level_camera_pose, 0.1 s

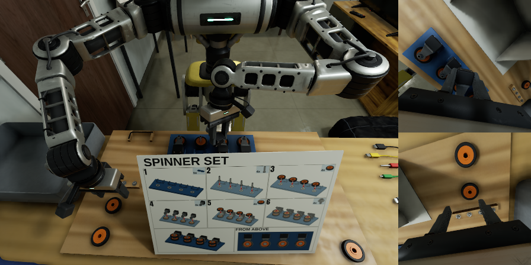R -277 518 190, 0 100 1, -100 0 5, 64. L 41 466 344, -4 97 -25, -82 -18 -54, 35. Base. Camera 593, -3 78 62, 100 4 0
R431630297500600501400500505064 L510616336496597475418482446035 B500500500

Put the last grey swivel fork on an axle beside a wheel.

R428630295500600500400500505064 L501615337498596473402492480000
